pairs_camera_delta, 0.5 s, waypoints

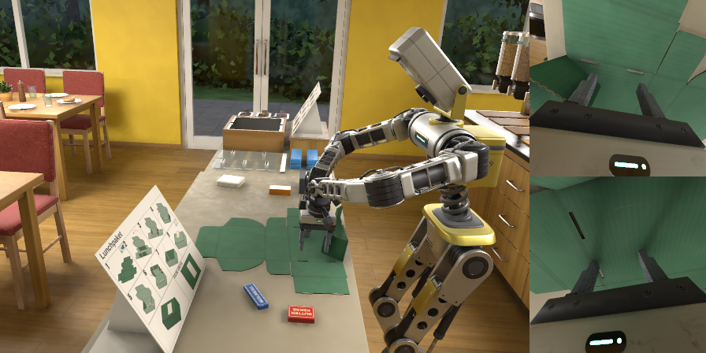R 151 193 1660, -18 92 34, 1 34 -94, 70. L 160 230 1473, -8 94 34, -100 -7 -3, 70. Base. Camera 762, 3 -94 -34

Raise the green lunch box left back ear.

R: position x=+1 y=+2 z=+2 rotation rx=+0.0 ry=-0.1 rz=-0.2 grip=+1 | L: position x=-26 y=+14 z=-58 rotation rx=+2.3 ry=-20.6 rz=-7.2 | base forward=+0 left=+0 turn_left=+0.0
